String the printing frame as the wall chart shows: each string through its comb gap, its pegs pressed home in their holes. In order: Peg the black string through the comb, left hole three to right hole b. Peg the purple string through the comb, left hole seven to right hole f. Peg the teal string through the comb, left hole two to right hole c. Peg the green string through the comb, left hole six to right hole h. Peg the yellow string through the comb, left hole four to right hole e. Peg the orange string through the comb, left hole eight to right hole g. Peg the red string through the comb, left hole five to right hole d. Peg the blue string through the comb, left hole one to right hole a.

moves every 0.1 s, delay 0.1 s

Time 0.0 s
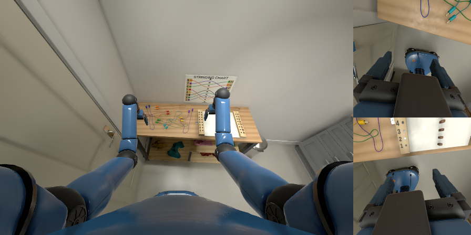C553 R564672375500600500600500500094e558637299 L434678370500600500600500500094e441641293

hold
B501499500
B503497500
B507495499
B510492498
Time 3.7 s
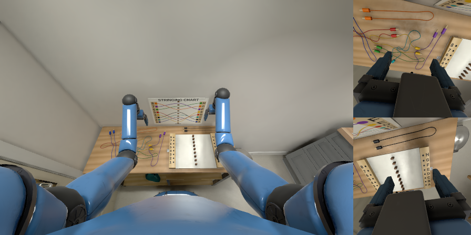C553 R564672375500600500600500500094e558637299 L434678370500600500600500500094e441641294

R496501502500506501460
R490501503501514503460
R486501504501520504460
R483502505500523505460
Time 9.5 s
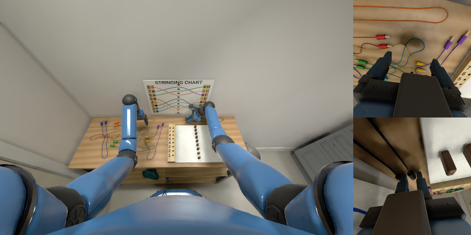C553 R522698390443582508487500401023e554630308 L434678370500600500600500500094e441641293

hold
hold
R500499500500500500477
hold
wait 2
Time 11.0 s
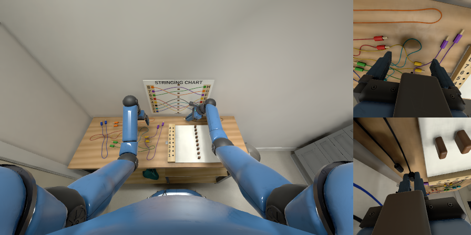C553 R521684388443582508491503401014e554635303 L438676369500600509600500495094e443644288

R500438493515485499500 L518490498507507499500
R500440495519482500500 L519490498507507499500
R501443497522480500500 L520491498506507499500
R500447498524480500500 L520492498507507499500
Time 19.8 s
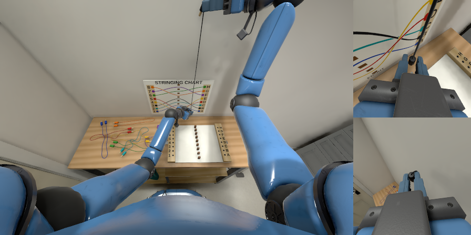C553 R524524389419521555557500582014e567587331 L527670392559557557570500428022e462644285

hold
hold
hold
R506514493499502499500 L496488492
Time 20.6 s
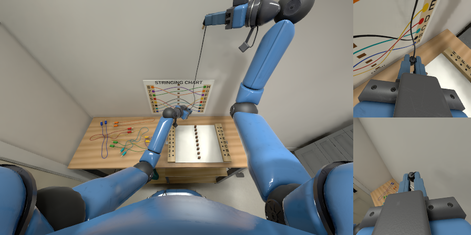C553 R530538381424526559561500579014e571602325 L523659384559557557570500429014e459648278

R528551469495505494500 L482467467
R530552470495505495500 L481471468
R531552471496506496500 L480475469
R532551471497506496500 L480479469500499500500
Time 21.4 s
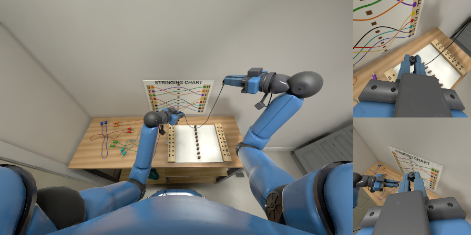C553 R557583356439540568574500567014e581637292 L505637358558557558571501429014e451654263

R534553483498505497500 L477496480499500500500
R534555485495504496500 L477499483
R535556488493504495500 L477501486
R535556491493504495500 L477504490
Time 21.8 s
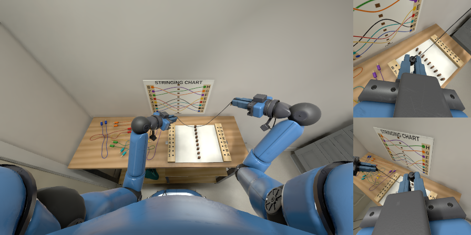C553 R574611348447549569579500561014e577648273 L493636349558557558571500430014e447655256

R534556494493504495500 L477506493
R530550497495503496500 L480508496
R525543498497502497500 L483508498
R520534499 L486506499
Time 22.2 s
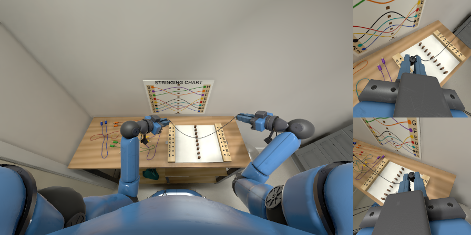C553 R586631346452556567581500558014e572652264 L485639347558558558571500429014e446656251

R515525499499501499500 L490505499
R508513499 L495503499
hold
hold
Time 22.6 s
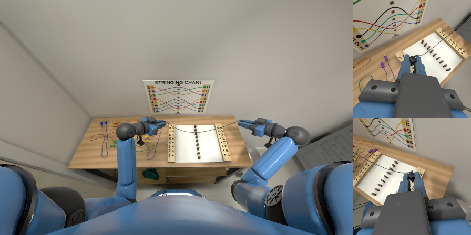C553 R592640346453557567582500557014e571652262 L481640346558558558571500429014e445656249

hold
hold
hold
hold
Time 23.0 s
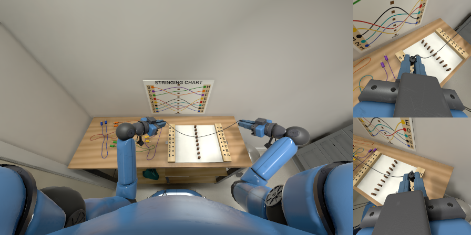C553 R592640346453557567582500557014e571652262 L481640346558558558571500430014e445656249

R500500500
hold
hold
hold
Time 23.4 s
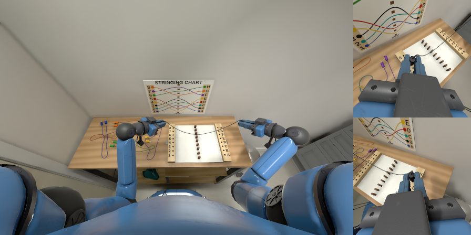C553 R592640346453557567582500557014e571652262 L481640347558558558571500430014e445656250

hold
hold
hold
hold
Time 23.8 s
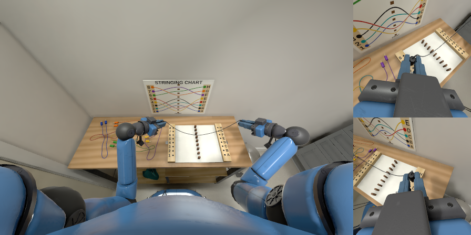C553 R592640346453557567582500557014e571652262 L481640347558558558571500430014e445656250

hold
hold
hold
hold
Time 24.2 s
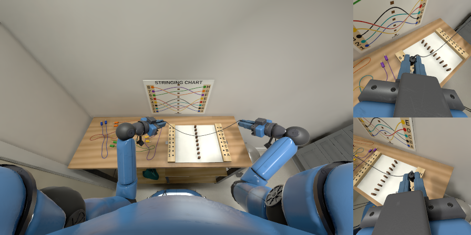C553 R592640346453557567582500557014e571652262 L481640347558558558571500430014e445656249

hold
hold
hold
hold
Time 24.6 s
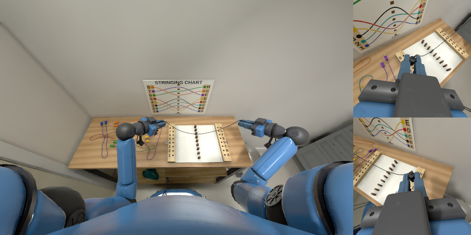C553 R592640346453557567582500557014e571652262 L481640347558558558571500430014e445656249

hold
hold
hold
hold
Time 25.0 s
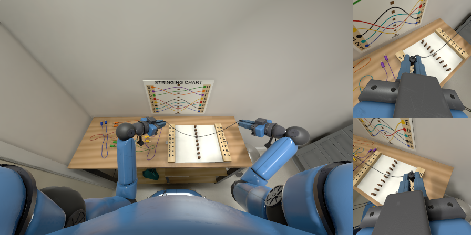C553 R592640346453557567582500557014e571652262 L481640347558558558571500430014e445656249

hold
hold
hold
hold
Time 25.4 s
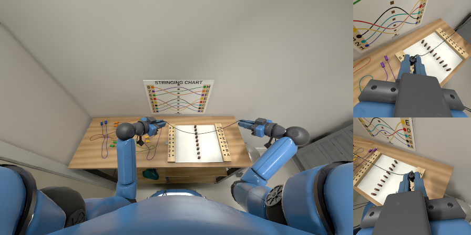C553 R592640346453557567582500557014e571652262 L481640347558558558571500430014e445656249

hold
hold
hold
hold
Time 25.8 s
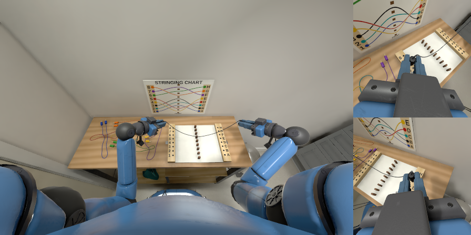C553 R592640346453557567582500557014e571652262 L481640347558558558571500430014e445656249

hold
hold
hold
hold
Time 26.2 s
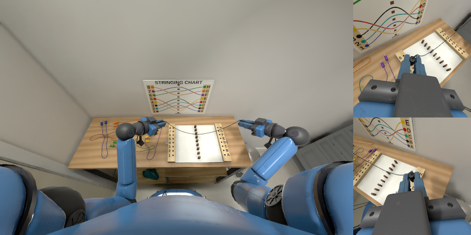C553 R592640346453557567582500557014e571652262 L481640347558558558571500430014e445656249

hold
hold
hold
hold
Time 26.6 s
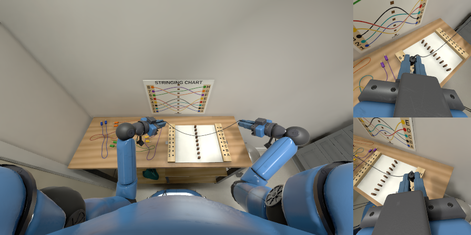C553 R592640346453557567582500557014e571652262 L481640347558558558571500430014e445656249

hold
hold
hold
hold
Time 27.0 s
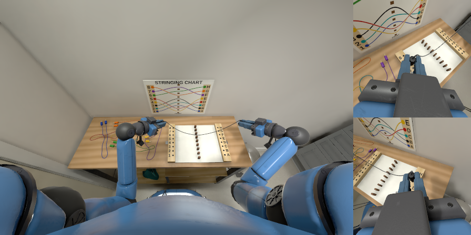C553 R592640346453557567582500557014e571652262 L481640347558558558571500430014e445656249

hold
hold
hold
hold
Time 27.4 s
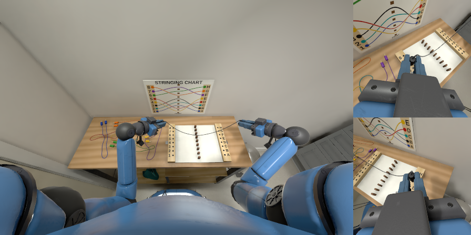C553 R592640346453557567582500557014e571652262 L481640347558558558571500430014e445656249

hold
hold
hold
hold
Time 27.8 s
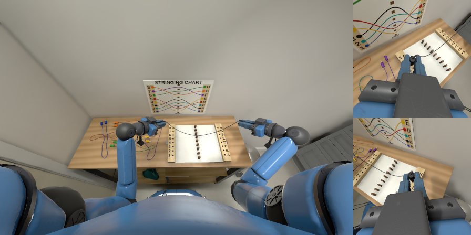C553 R592640346453557567582500557014e571652262 L481640347558558558571500430014e445656249

R498512500 L503513500
R494526501500499500500 L507527500500501500500
R487535500500498500500 L514535499500503500500
R480539498500497500500 L521538498501504500500
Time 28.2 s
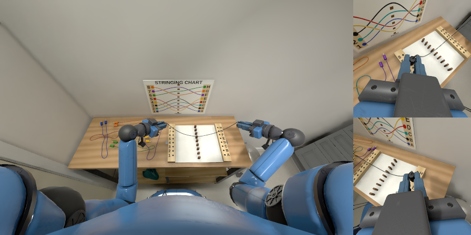C553 R590648346452557566581500558014e567654258 L484648347558558557570500429014e445656244

R468533496500496500500 L532534497501507500500
R458525494500495500500 L542526496500510500500
R455523490500493500500 L545523494500512500500
R458525484500491500500 L542525490500515499500
